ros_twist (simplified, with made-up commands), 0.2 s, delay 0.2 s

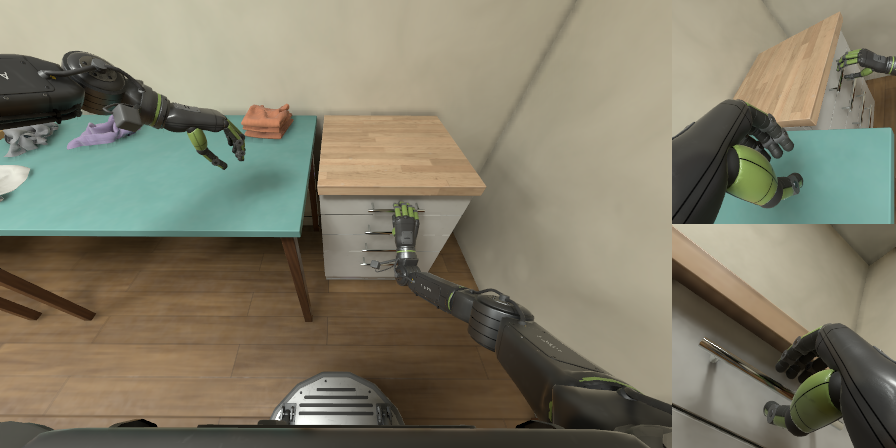R 661 -208 700, 99 0 -16, 16 0 99, 34, tips 15 22 124, 21 71 126, 4 72 125, -13 72 122, -27 74 110. L 553 242 976, 11 -17 -98, -57 80 -20, 25, tips 15 -27 125, 21 -67 125, 4 -67 125, -13 -67 122, -28 -69 109. Base. Head 0 48. Camera 101 1 1257, 67 0 -74, 0 -100 0

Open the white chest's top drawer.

right_twist: {linear: {x: 0.022, y: 0.002, z: 0.000}, angular: {x: 0.00, y: 0.00, z: 0.00}}
right_gripper: {position: 0.034}
right_thumb: {thumb_x: 0.000, thumb_y: 0.000, thumb_z: 0.000}
right_index: {index_x: 0.000, index_y: 0.000, index_z: 0.000}
right_middle: {middle_x: 0.000, middle_y: 0.000, middle_z: 0.000}
right_ring: {ring_x: 0.000, ring_y: 0.000, ring_z: 0.000}
right_little: {little_x: 0.000, little_y: 0.000, little_z: 0.000}
left_twist: {linear: {x: 0.000, y: 0.000, z: 0.000}, angular: {x: 0.00, y: 0.00, z: 0.00}}
left_gripper: {position: 0.025}
left_thumb: {thumb_x: 0.000, thumb_y: 0.000, thumb_z: 0.000}
left_index: {index_x: 0.000, index_y: 0.000, index_z: 0.000}
left_middle: {middle_x: 0.000, middle_y: 0.000, middle_z: 0.000}
left_ring: {ring_x: 0.000, ring_y: 0.000, ring_z: 0.000}
left_little: {little_x: 0.000, little_y: 0.000, little_z: 0.000}
cmd_vel: {linear: {x: 0.000, y: 0.000}, angular: {z: 0.00}}
head: {pan: 0.00, tilt: 0.00}
